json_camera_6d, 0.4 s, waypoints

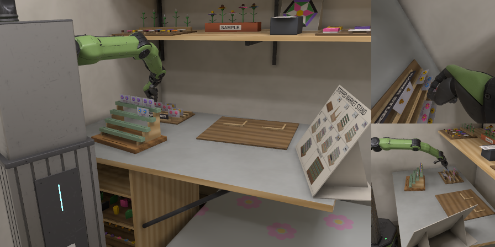R -160 -130 1946, 36 68 64, -81 -12 58, 0, tips 21 46 122, 22 59 126, 5 34 78, -9 33 67. Base. Camera 559, -3 -95 -30
{"arm": {"position": [-0.160, -0.130, 1.946], "rotation": [-0.467, 0.725, -0.506, -0.808, -0.119, 0.577], "gripper": 0.000, "thumb": [0.021, 0.046, 0.122], "index": [0.022, 0.059, 0.126], "middle": [0.005, 0.034, 0.078], "ring": [-0.009, 0.033, 0.067]}, "base": [0.000, 0.000, 0.000]}

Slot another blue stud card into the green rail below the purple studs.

{"arm": {"position": [-0.155, -0.112, 1.929], "rotation": [-0.381, 0.721, -0.578, -0.886, -0.106, 0.451], "gripper": 0.000, "thumb": [0.021, 0.046, 0.122], "index": [0.022, 0.059, 0.126], "middle": [0.005, 0.033, 0.079], "ring": [-0.009, 0.033, 0.067]}, "base": [0.000, 0.000, 0.000]}
